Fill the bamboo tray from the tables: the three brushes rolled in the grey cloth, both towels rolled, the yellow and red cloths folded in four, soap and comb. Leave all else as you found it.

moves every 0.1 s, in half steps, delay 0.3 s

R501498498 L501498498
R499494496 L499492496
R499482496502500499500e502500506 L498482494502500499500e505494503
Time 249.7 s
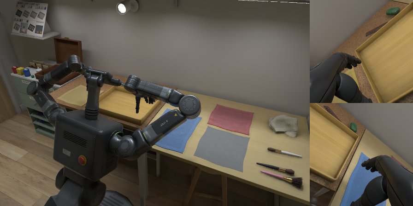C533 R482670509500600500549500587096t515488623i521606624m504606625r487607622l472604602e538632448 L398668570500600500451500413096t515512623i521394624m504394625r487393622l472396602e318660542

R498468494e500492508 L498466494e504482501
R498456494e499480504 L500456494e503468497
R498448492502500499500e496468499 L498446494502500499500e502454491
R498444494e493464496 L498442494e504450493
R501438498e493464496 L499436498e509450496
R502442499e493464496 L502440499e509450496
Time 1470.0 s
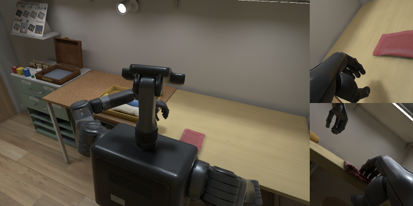C533 R534716448528557577522418553051t515514624i521580626m504580625r487580622l473582609e589689380 L508688504510599498408509462030t515475625i521431626m504431626r488430622l473428610e410650467

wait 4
L501496498
hold
Ri499499500 L501496498
hold
Rm499499500
hold
R499498496
R498498492e499510488
R495500489e497514480
R496500485i500499499e496516476
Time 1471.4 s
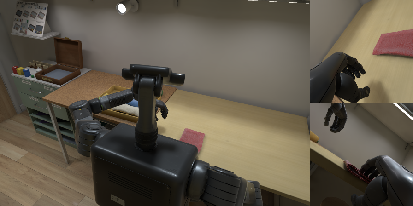C533 R534716449528557577523418553051t515514624i521579626m504580625r487580622l473582609e589689379 L508688504510599498408509462030t515475625i521431626m504431626r488430622l473428610e409650466

R494498485e495512483
R494500485i501499499
R495500487m501498500
R495500487e496510486
R497498488e498510484
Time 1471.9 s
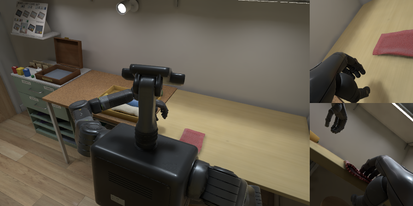C533 R533716446527557577523418553051t515514624i521579625m503580625r487580622l473582609e588692375 L508688504510599498408509462030t515475625i521431626m504431626r488430622l473428610e409650467

Ri500499501
hold
Rm500498499
hold
Ri499499500
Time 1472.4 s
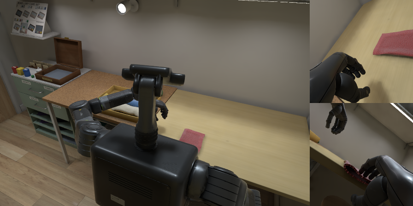C533 R532716444527557577523418553051t515514624i522579625m504580626r487580622l473582609e588694373 L508688504510599498408509462030t515475625i521431626m504431626r488430622l473428610e409650467

R502496499
R502492499
R502488499
R500488500i500501500
R503490505m500501501
R507494511
R509496512
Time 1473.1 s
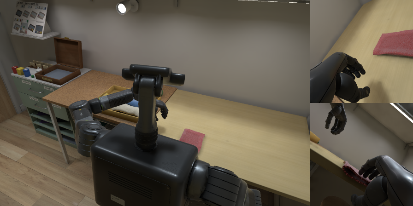C533 R532715444527557577523418553049t515514624i521578625m504578625r487580622l473582609e588693373 L508688504510599498408509462030t515475625i521431626m504431626r488430622l473428610e409650467

R507496513
R508496514
R508496514
R510498514
R507496513
